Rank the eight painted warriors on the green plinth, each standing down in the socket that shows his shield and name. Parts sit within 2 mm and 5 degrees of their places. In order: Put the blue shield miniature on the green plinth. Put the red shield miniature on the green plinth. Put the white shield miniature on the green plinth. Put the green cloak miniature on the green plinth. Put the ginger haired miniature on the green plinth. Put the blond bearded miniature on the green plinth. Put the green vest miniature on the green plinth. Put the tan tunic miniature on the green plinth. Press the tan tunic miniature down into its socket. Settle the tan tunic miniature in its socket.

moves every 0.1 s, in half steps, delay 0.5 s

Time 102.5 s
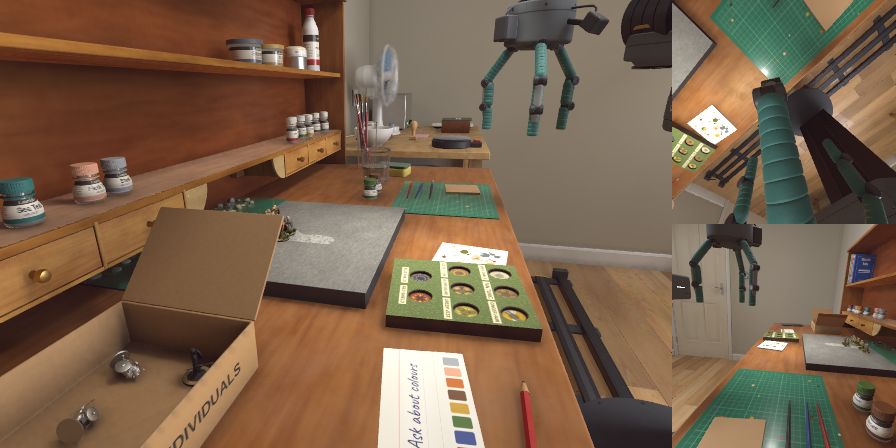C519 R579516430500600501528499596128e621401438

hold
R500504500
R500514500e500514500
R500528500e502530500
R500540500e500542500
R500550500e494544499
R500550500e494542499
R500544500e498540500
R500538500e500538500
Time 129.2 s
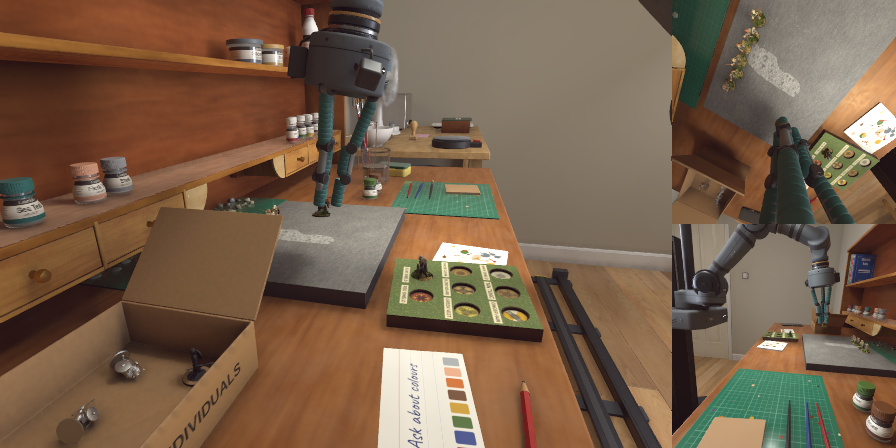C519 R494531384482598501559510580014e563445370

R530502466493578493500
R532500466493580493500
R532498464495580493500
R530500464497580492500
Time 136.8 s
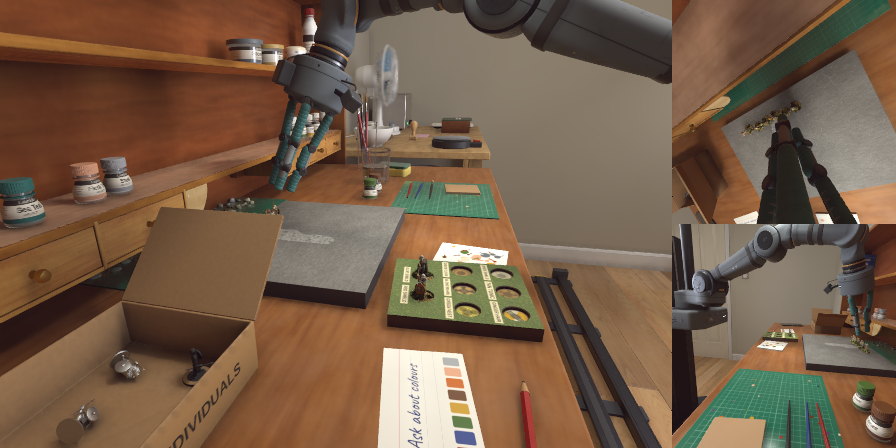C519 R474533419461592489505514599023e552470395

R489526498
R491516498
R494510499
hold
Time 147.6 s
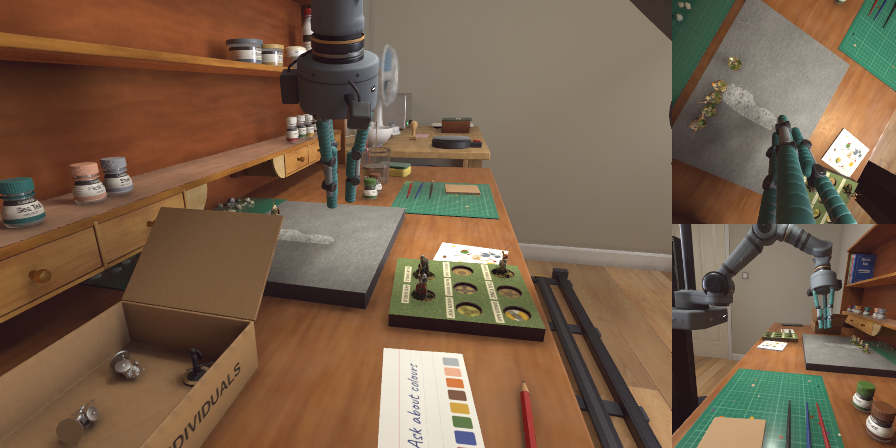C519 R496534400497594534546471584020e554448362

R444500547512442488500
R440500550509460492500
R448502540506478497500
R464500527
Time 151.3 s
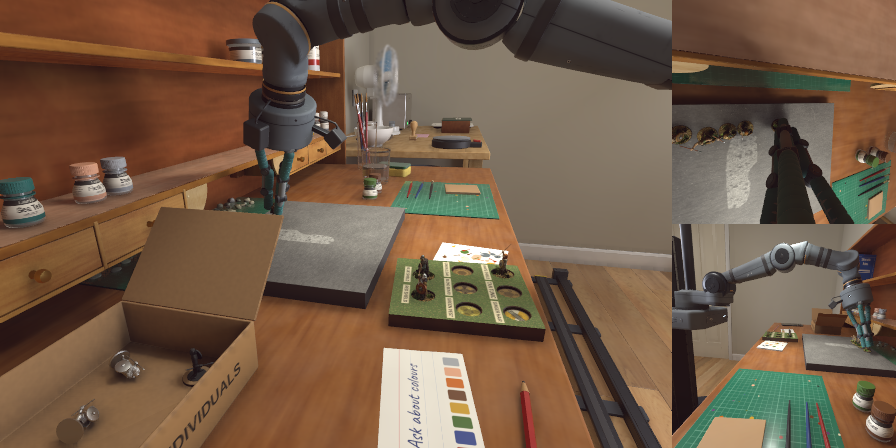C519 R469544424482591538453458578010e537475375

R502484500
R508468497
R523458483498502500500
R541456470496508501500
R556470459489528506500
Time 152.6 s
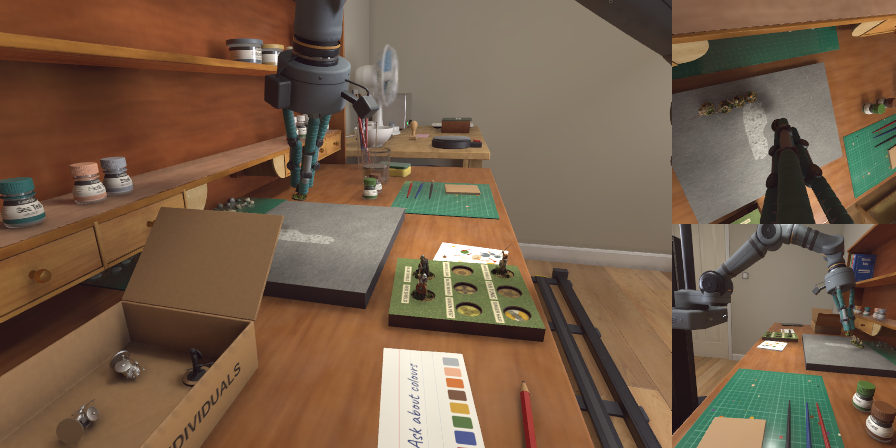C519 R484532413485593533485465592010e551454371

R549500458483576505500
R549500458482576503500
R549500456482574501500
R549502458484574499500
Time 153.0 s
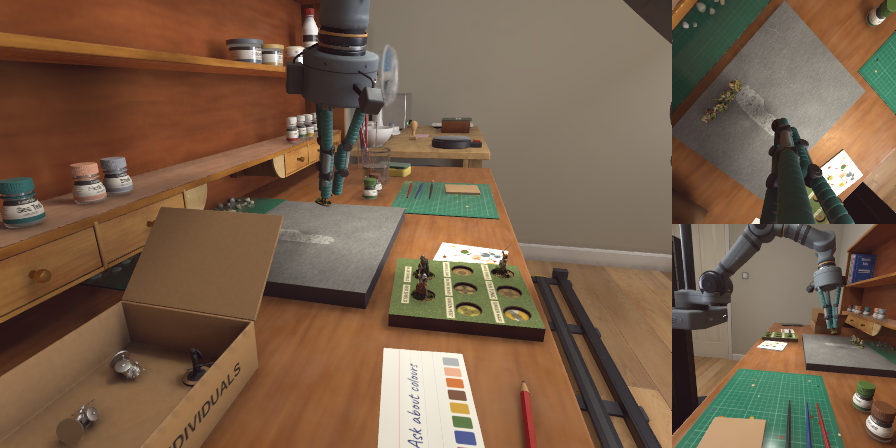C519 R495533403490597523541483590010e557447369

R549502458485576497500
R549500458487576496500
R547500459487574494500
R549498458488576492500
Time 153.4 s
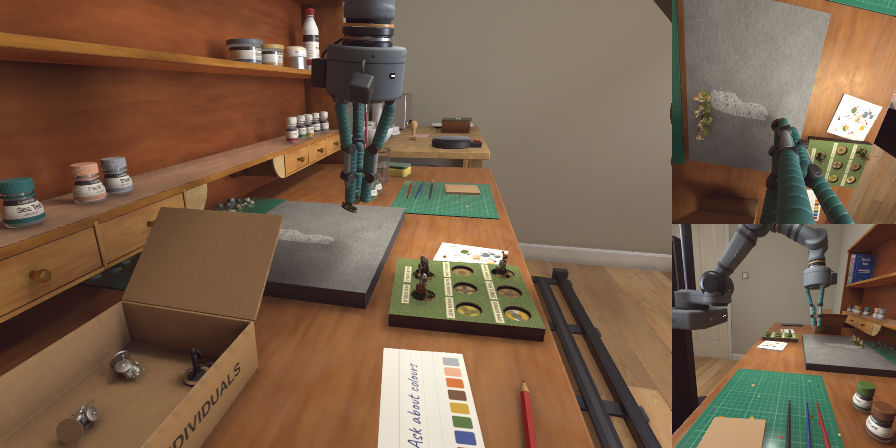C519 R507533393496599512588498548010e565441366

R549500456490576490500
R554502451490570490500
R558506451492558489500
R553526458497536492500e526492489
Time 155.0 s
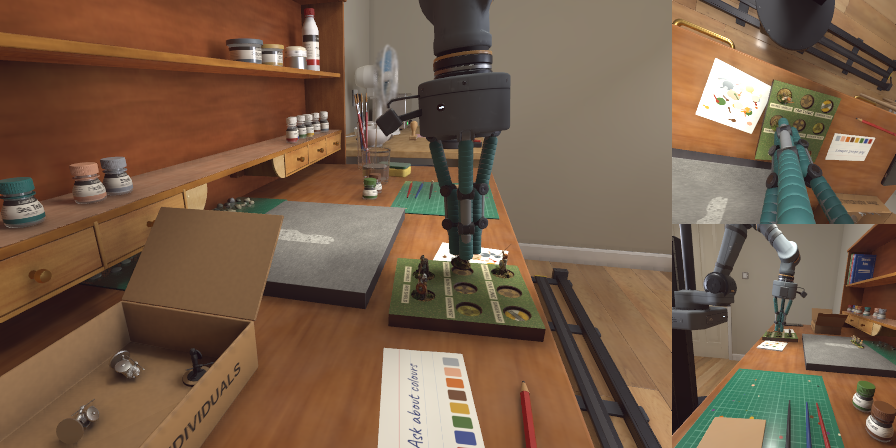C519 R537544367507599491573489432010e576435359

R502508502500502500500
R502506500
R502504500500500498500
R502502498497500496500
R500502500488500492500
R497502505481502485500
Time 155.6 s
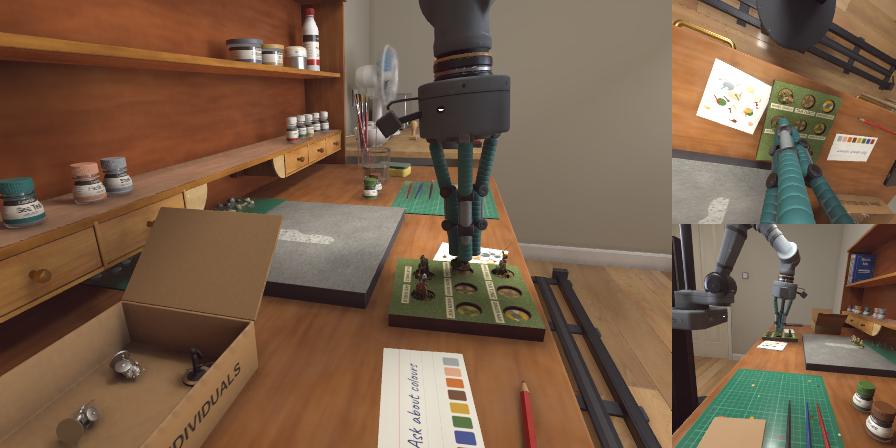C519 R537545368507599492572489432010e575435359

R493504507477502484500
R493504505479502486500
R496502503488500492500
hold
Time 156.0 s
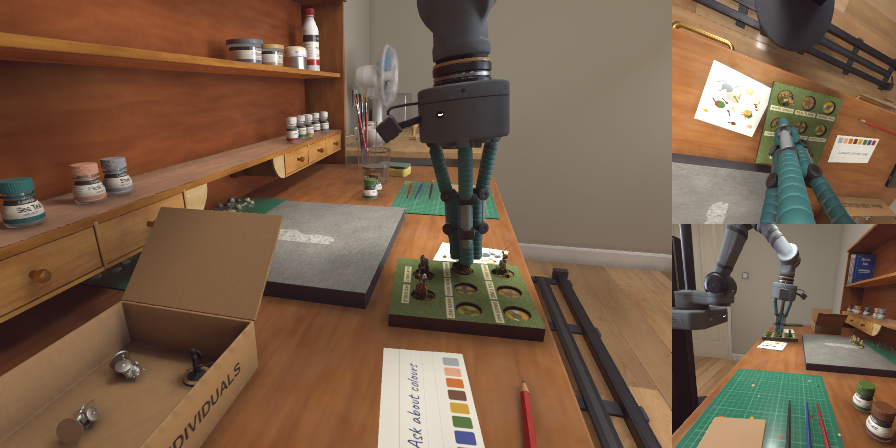C519 R537546367508599490572487431010e574435359

R500500500500500502500
hold
hold
R500500500500500500510
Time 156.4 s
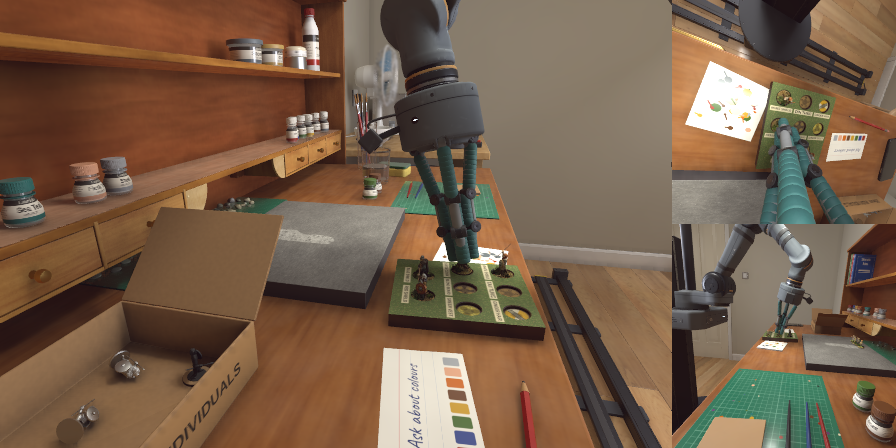C519 R537546369520595475568468434010e565441368

R500500500500500500507
hold
hold
hold
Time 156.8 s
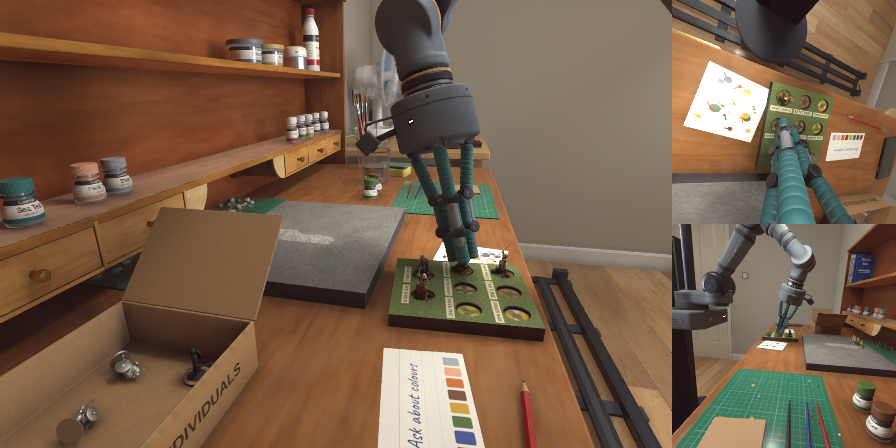C519 R537546369520594474568467434010e565442369

hold
R496488503
R493474505
R490456512
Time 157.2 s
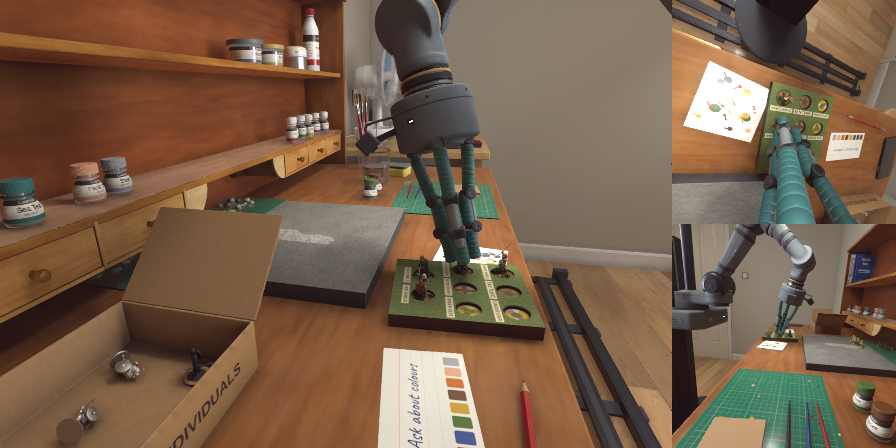C519 R537546369520594474568467434017e565442369

R483446519500498500500
R465456531497486507500
R446474540495470515500
R441490543493454526500
R444498539492440536500
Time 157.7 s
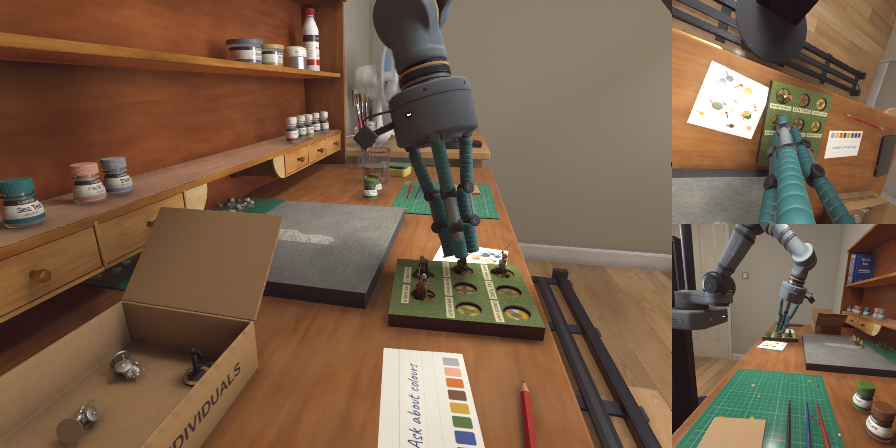C519 R536544370520594474568467434017e566441369

R448502536495434540500
R450502536497432539500
R450502536499432539500
R448500536501434538500
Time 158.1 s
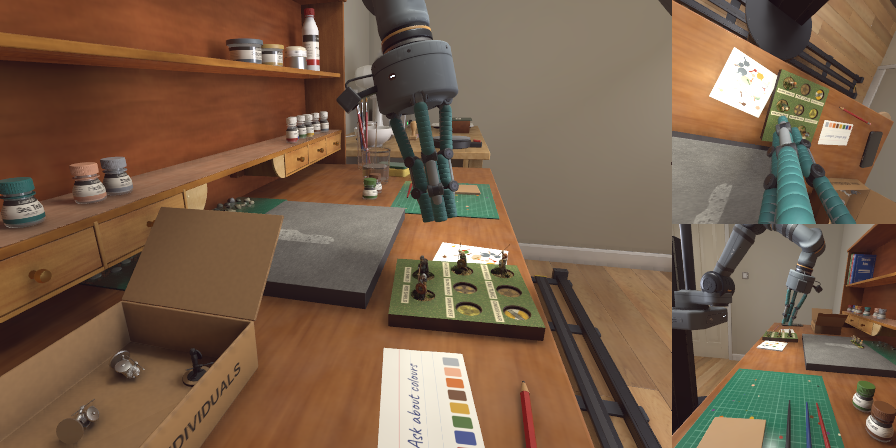C519 R528534376518595475577470443017e565442371

R450500536505434538500
R450502536507434539500
R449502534509434539500
R450500536511434539500
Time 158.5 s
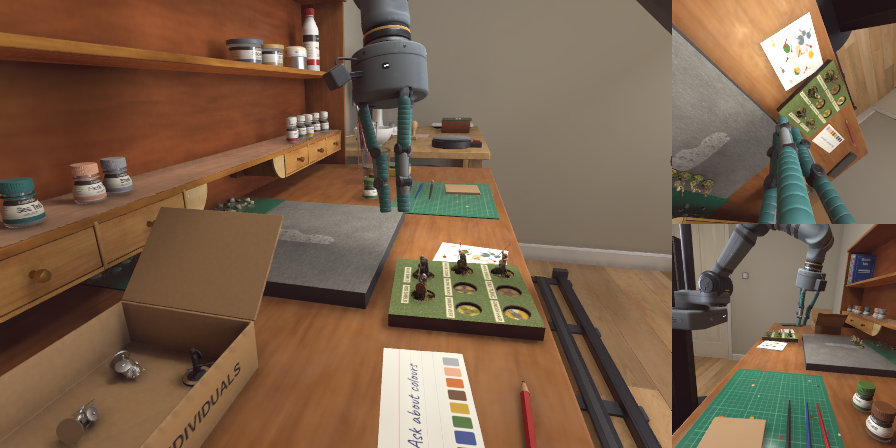C519 R516534384504597475599492488017e563445377

R450500536515434538500
R450500536517436538500
R447500534521436539500
R450500536523438538500
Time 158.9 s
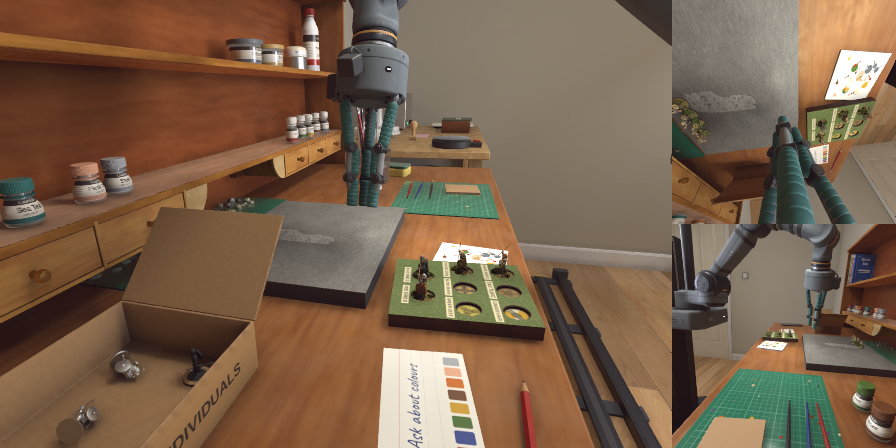C519 R505534392490597476590519539017e563448382

R448498536525438538500
R446498538525442534500
R439500544522452529500
R437502544516468519500
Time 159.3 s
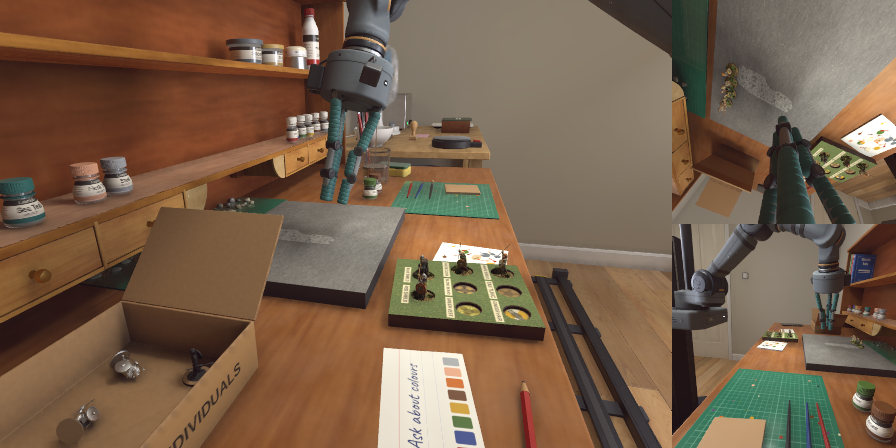C519 R494534399475594477551533579017e562452387

R451502533508486511500
R467502520
R484498511
R495500505500500502500
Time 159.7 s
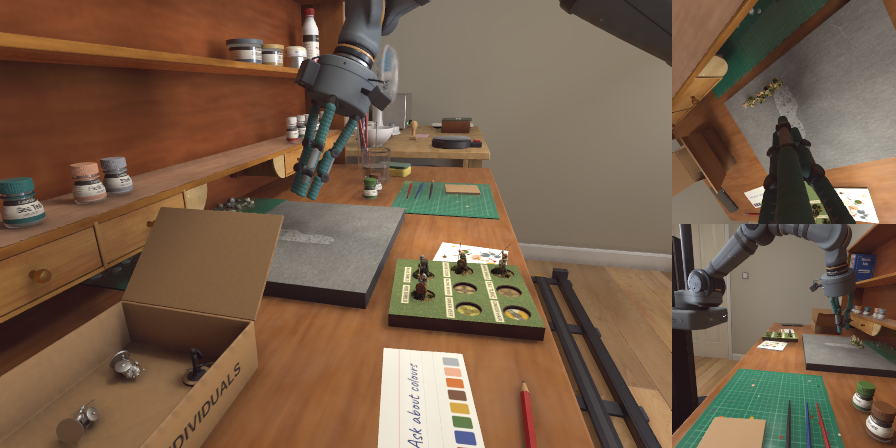C519 R483534407461590478500524597017e561458393

hold
hold
hold
R495512497502500500497
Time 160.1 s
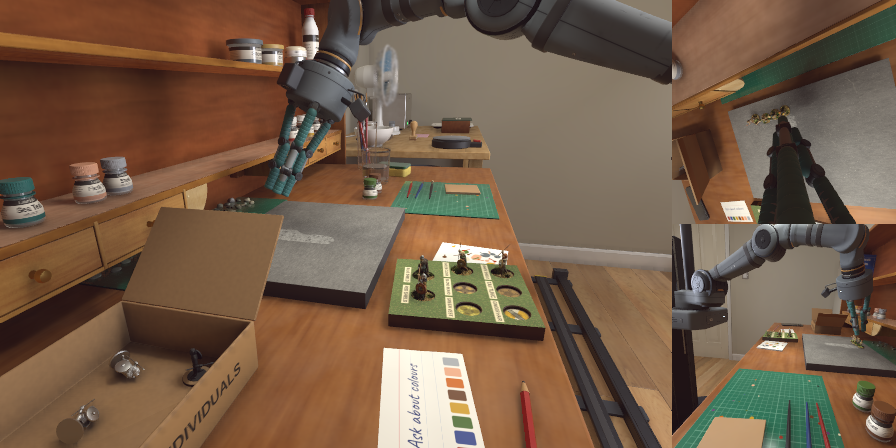C519 R472534415457588478484516597017e553471398

R491524496
R486534492
R482538491
R482532493500502500500
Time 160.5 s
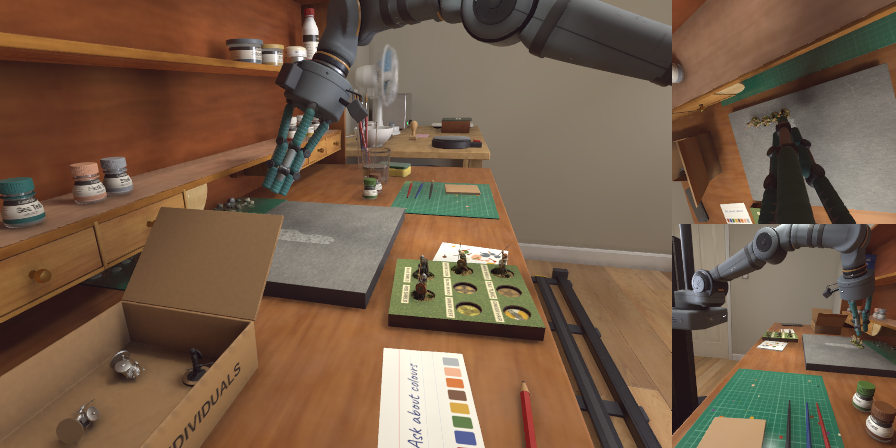C519 R472534415456587478484516597017e552472398

R487524494
R491516498
R495510497
hold
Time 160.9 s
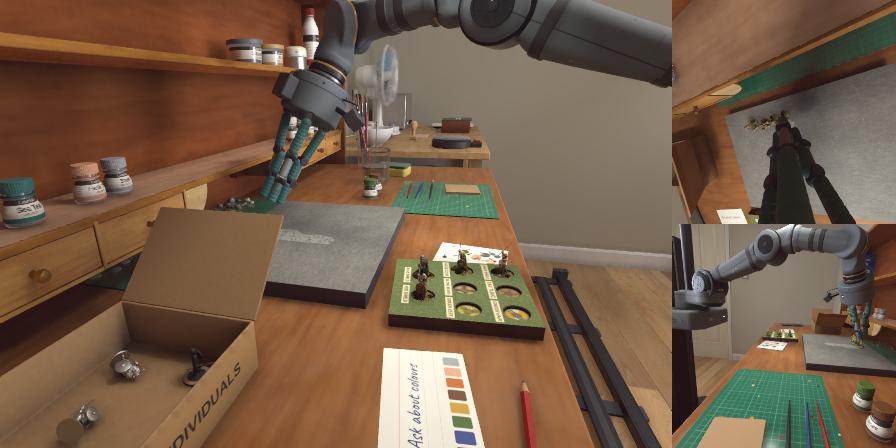C519 R470539414457588479484515597017e551473397

hold
R500500502
hold
R500500500500500500492
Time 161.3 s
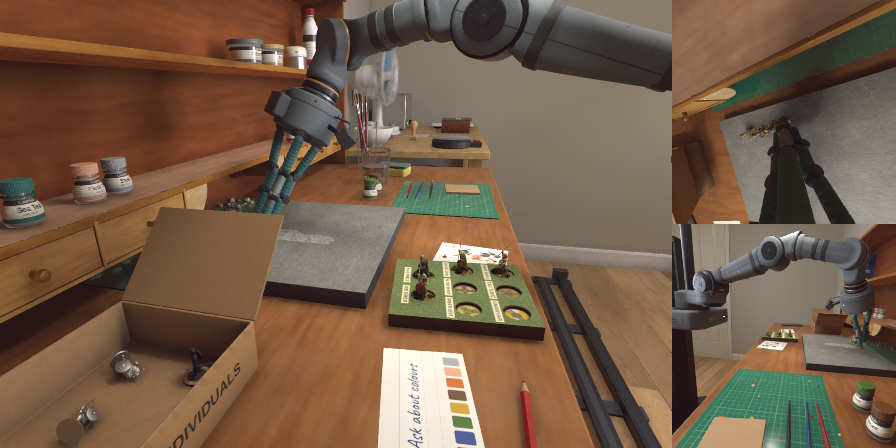C519 R467545413457588479484515598014e549477397

hold
R500500500
hold
hold
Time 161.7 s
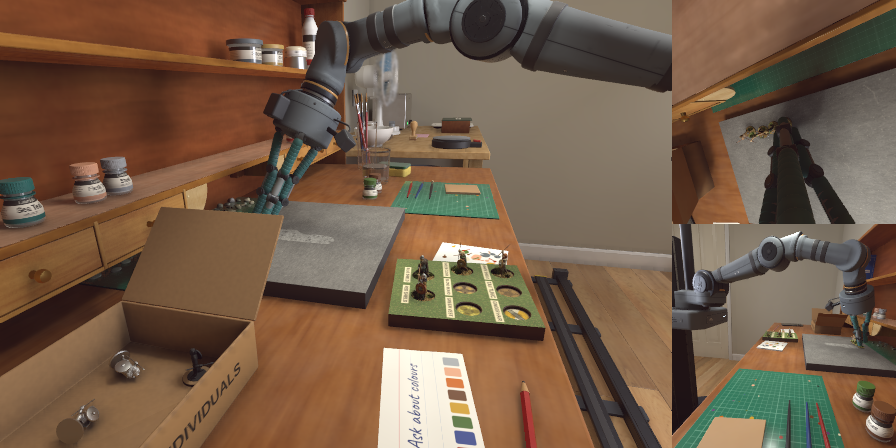C519 R467545413457588479484515598014e549477396

R500498500
R502494502
R505486503
R507482505
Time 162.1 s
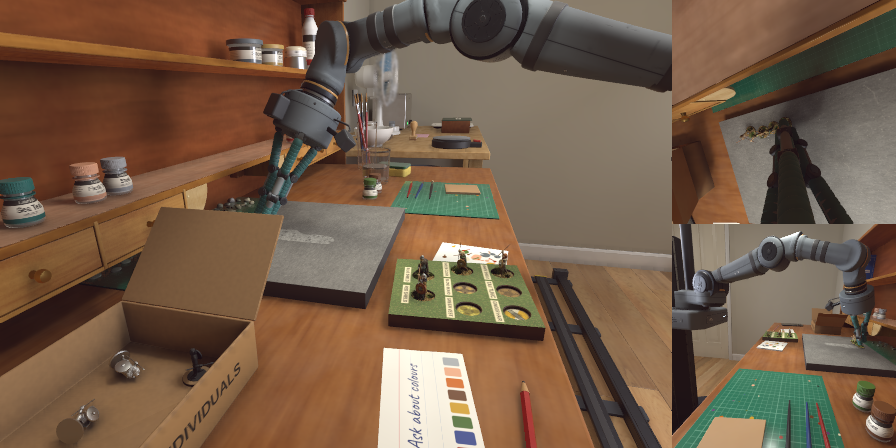C519 R467545413456588479484515598007e549477396

hold
hold
R500500498
hold
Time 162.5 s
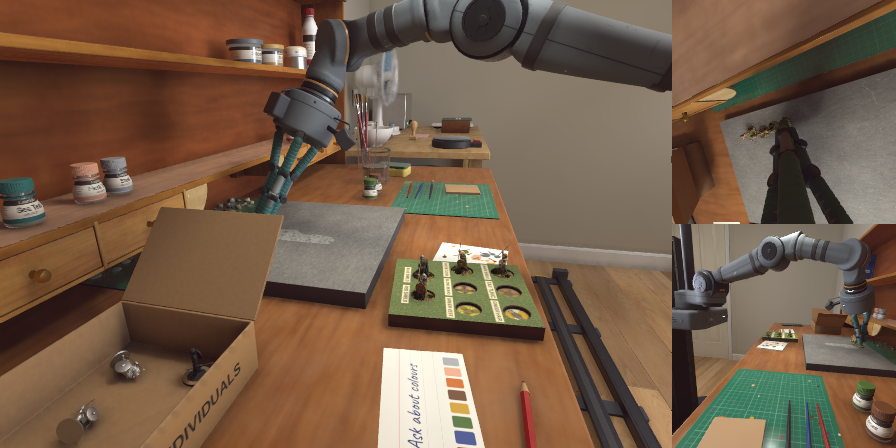C519 R467544413457588479484515598006e549477396

hold
R505488503
R511472504
R526456499
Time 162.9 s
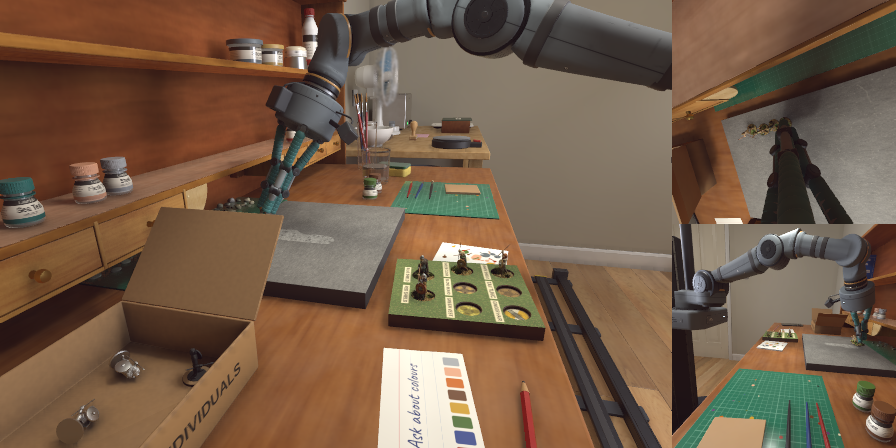C519 R468543413457588479484515598006e549476397

R541452488497504496500
R551464470492518491500
R556484451489534484500
R558498442483548477500e537436457
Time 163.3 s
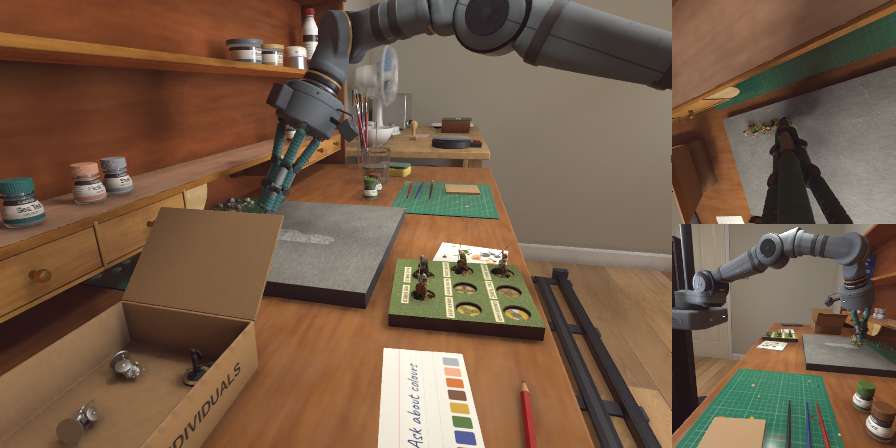C519 R468540414456588479484515598006e550475397

R555502445480560471500e525452457
R552502450482566469500e516460454
R549502448484568468500
R550502450486568470500
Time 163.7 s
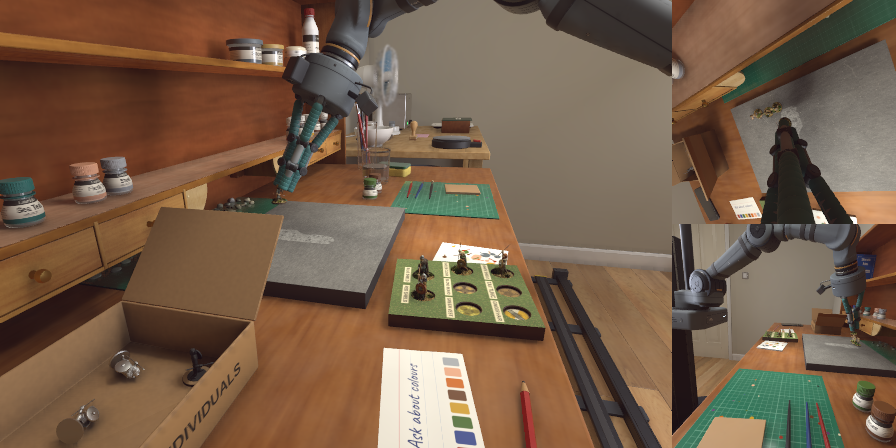C519 R478532409458589481495519598006e557462394

R548502452489570474500
R548504452491570475500
R548502452491570475500
R548502452494570477500
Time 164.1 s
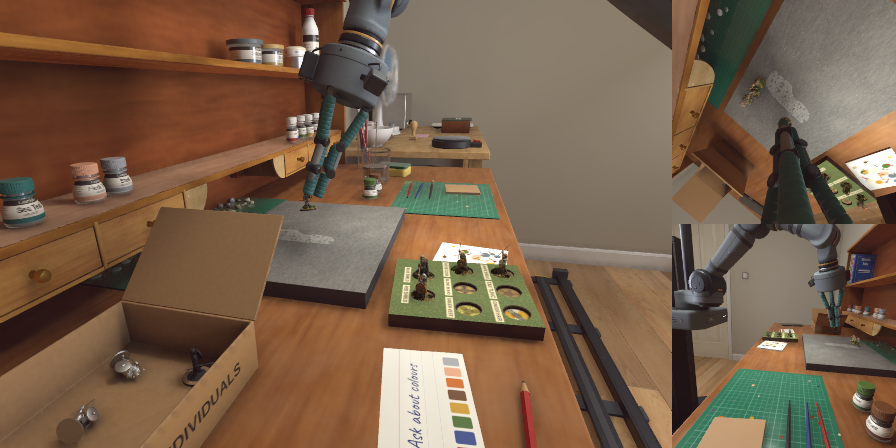C519 R489532398468594486543527586007e564449384

R548502452498572476500
R548500452500572478500
R548502452502574479500
R548502452505572481500
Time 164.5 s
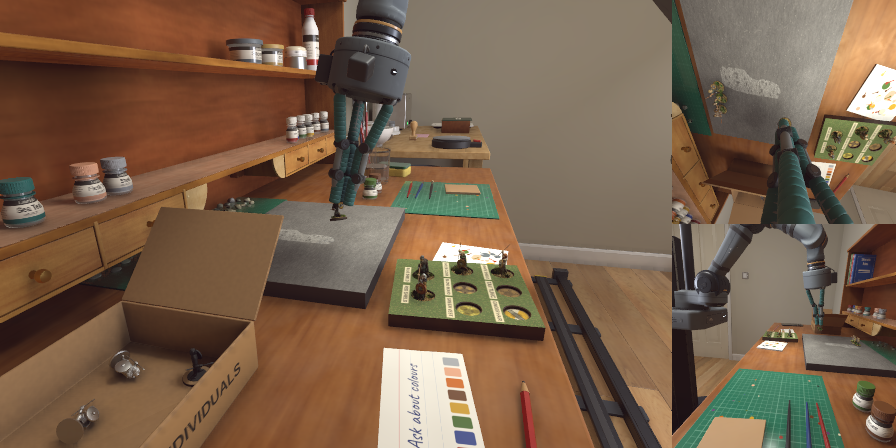C519 R500532387479598493585522548007e568442374

R548500450507572482500
R548500450509574484500
R548500452511574484500
R548500452514572485500
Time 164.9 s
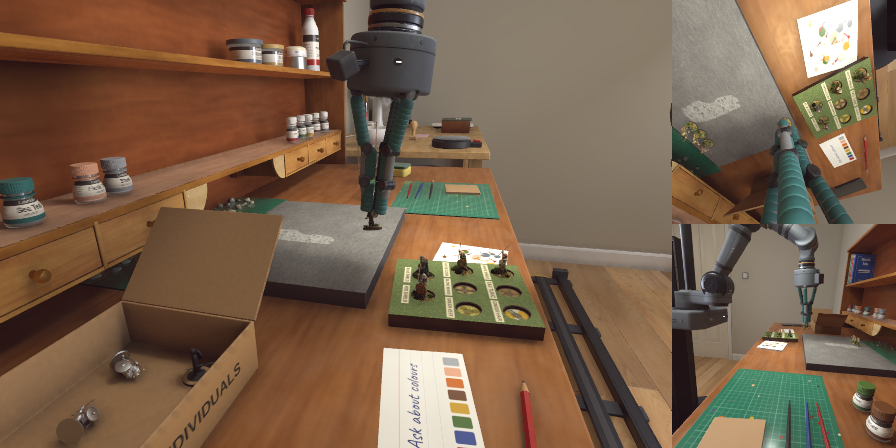C519 R511532377492600499600508496007e570438363

R548500452516572487500
R550500450518572488500
R553502447519570490500
R557504443519560492500e510496464
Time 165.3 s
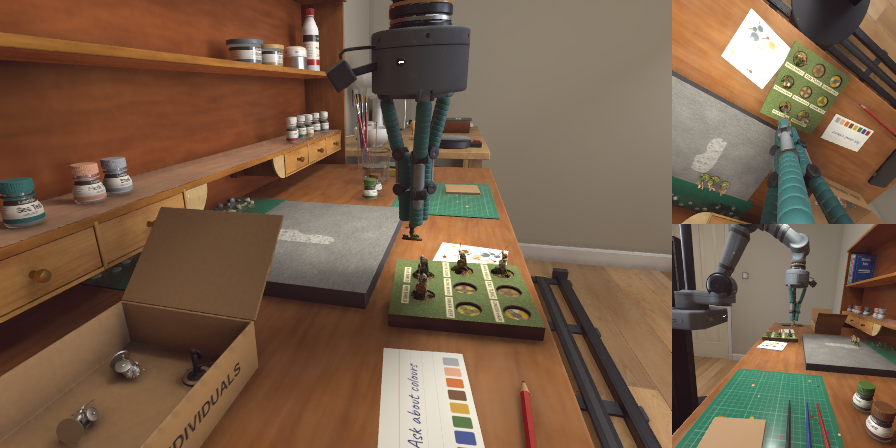C519 R522532366504600506582500443007e572435353

R555510443515544493500
R541534458508524497500
R525554473502510498500
R510550490500504498500
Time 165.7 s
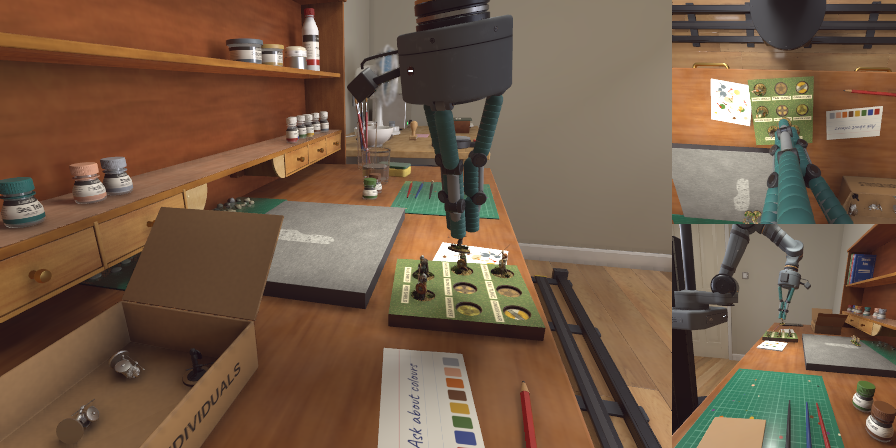C519 R533532355516598512541505409007e573434343

R502536498
R500520500
R500508500
R500502500
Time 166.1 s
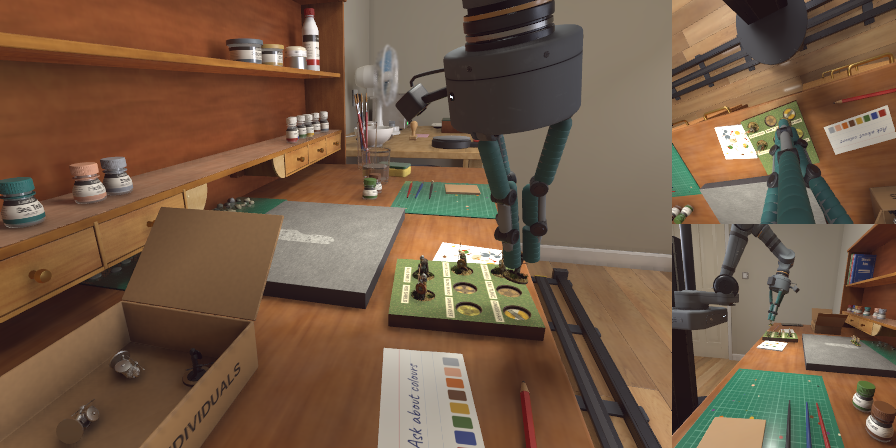C519 R543538345522596516514513402007e575433336

hold
hold
hold
hold
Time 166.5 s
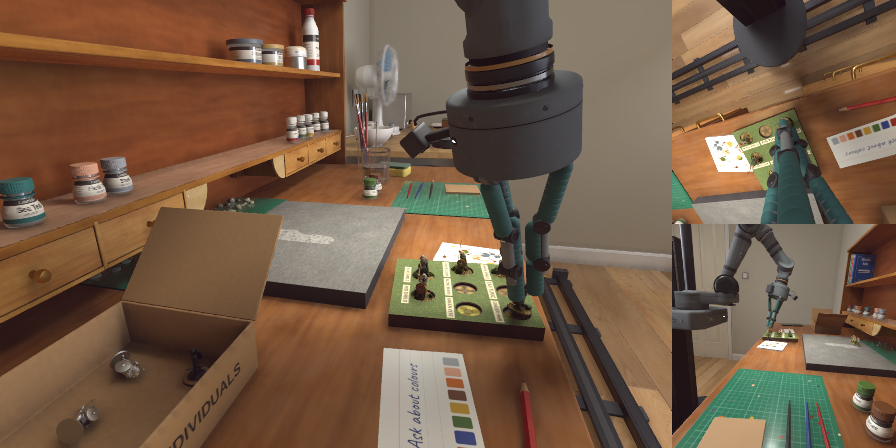C519 R544545344523596515513512402007e570435335

R498498498496490501500
R496496499491484504500
R496498499492488503500
R500504500
R500506500
R500506500
R502504502502500498500
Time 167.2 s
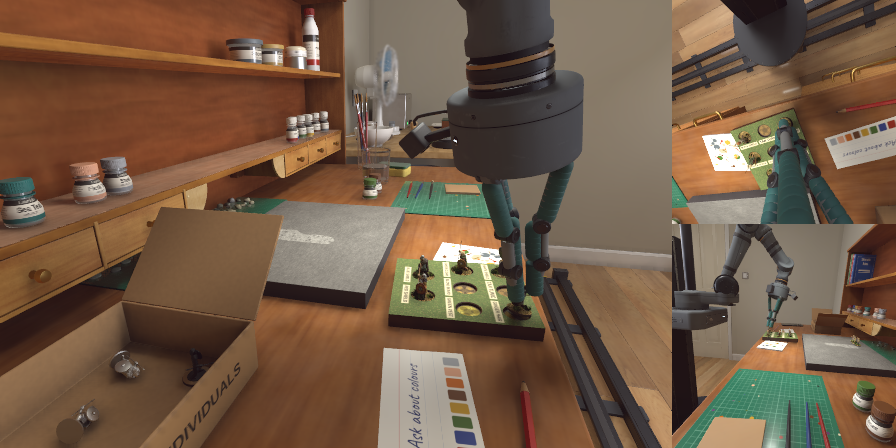C519 R543544344521597513520509402007e572434336

R505502503503500495500
R500504500508502488500
R495506497512502479500
R493508495514500477500
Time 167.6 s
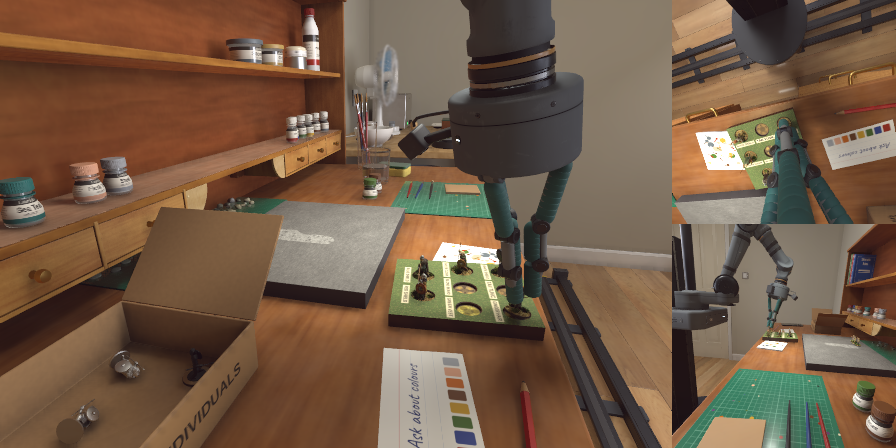C519 R543545344521597513521508403007e572434336

R493508495514500479500
R497506496510502486500
hold
hold
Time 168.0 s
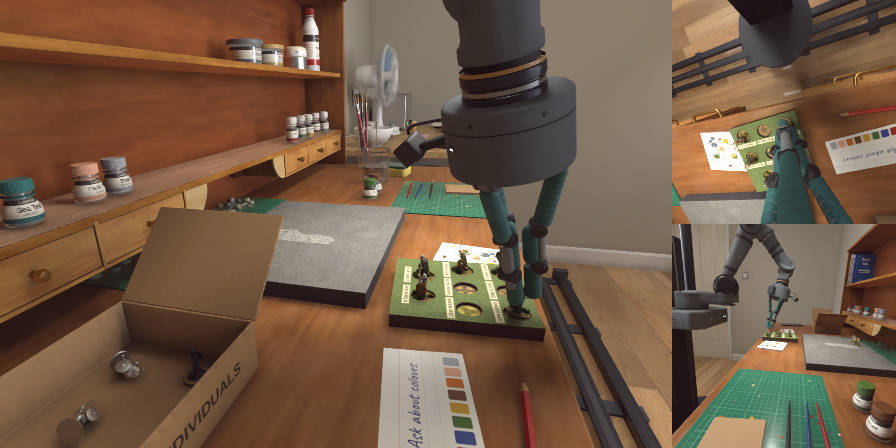C519 R543546344527595517521511403007e568435335

hold
R500504500503508495500
R498506500509514492500
R498506498507510495500
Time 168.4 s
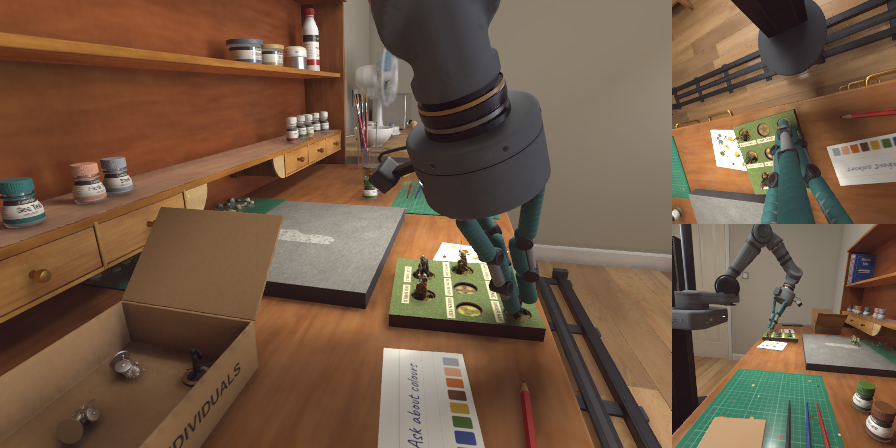C519 R542547343540589524522516404006e556441330

hold
R500504500500502500500
hold
hold
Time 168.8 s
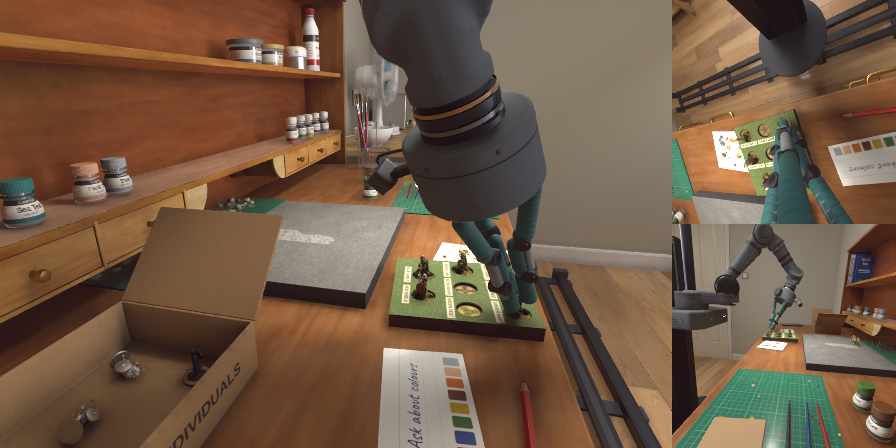C519 R542547343542587524519518403006e555442330

R500504500498500500513
hold
hold
hold
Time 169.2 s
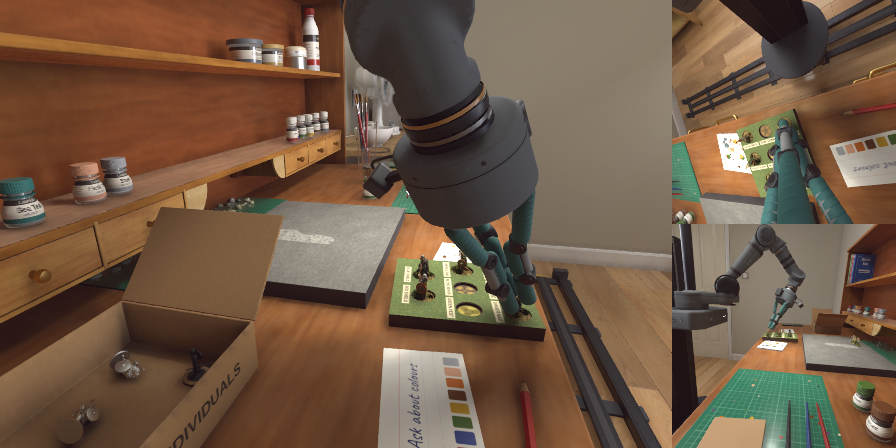C519 R542547343545586525516520403006e552444329

hold
hold
R493488497
R486474492
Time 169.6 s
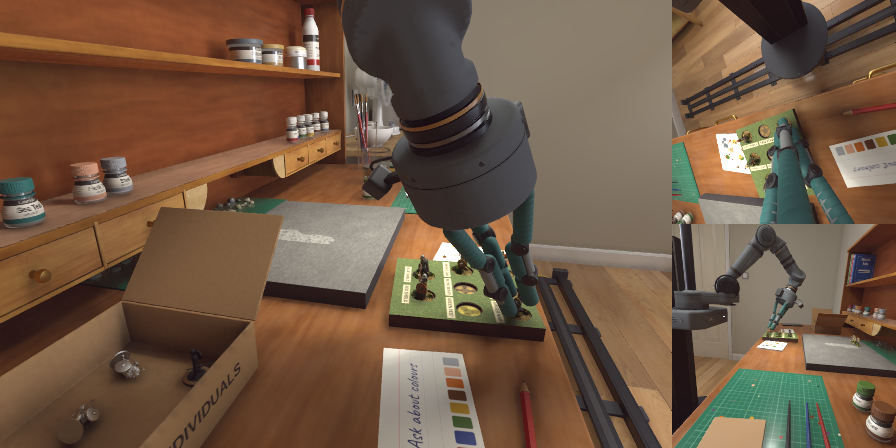C519 R542548343545586525516520403015e552445329

R477456486
R466442484498496500500
R455444500492486501500
R447458522482472501500
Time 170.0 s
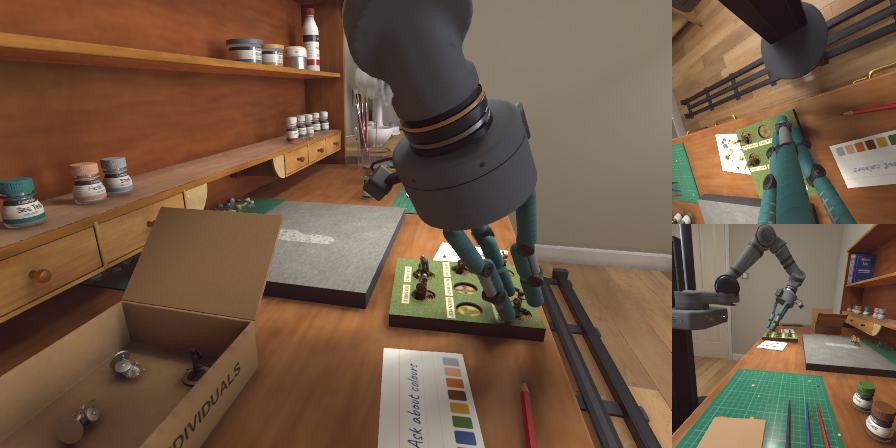C519 R542547343545586525516519403019e552445329

R444478541472454501500
R449496552464438505500
R453502551465432507500
R455502551467430508500
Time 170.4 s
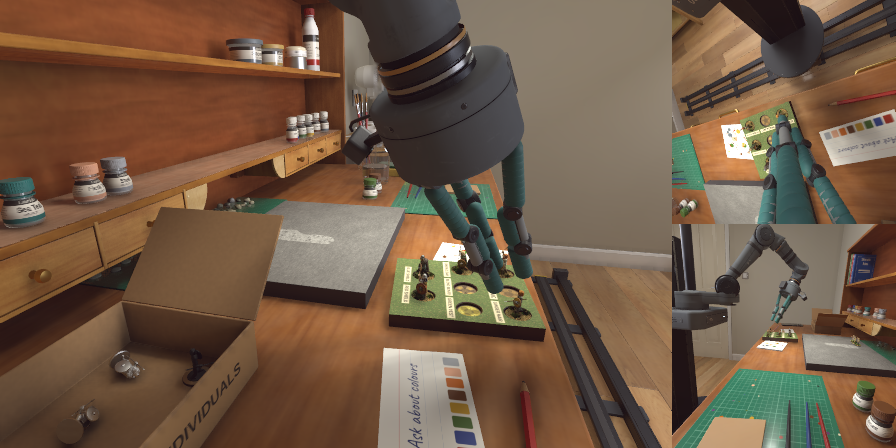C519 R534535341543587525520517404019e554443329

R454502547469428510500
R454502547472428511500
R454500549474426515500
R454500549477426517500
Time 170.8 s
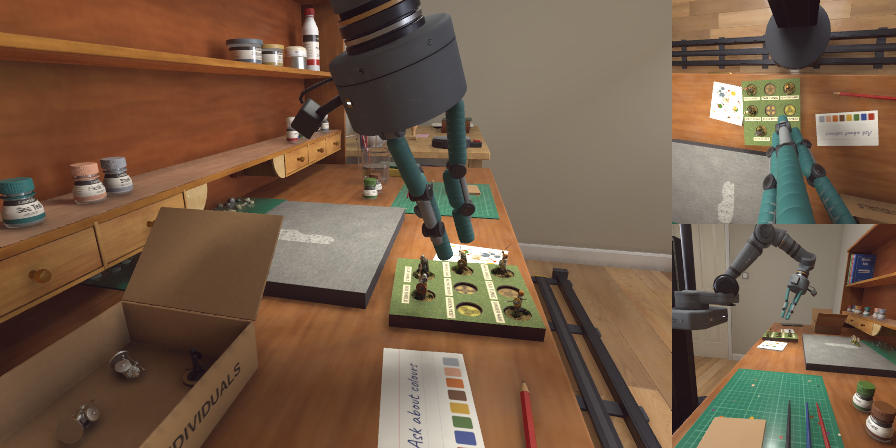C519 R524533350534592519553498415019e554443335

R456500547481426516500
R456500547483426517500
R456500547485426519500
R456500549490426522500
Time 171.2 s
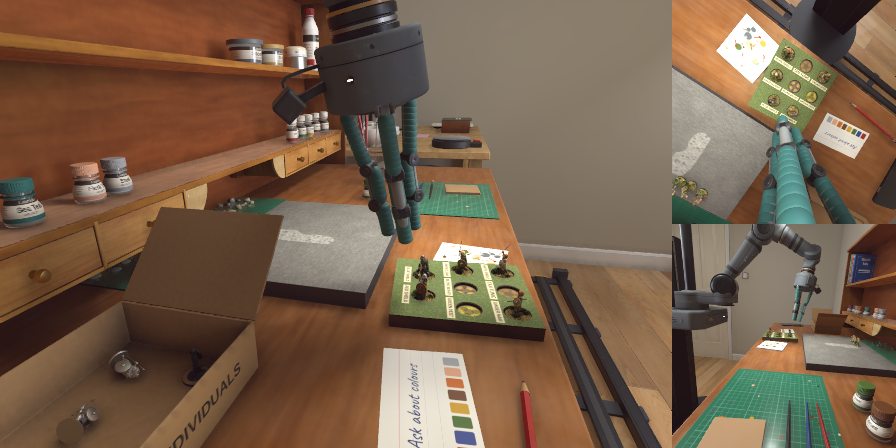C519 R514533360519597512590487458019e555443345

R454500549492424524500
R454500547494424523500
R454500547498426525500
R454500547501426528500
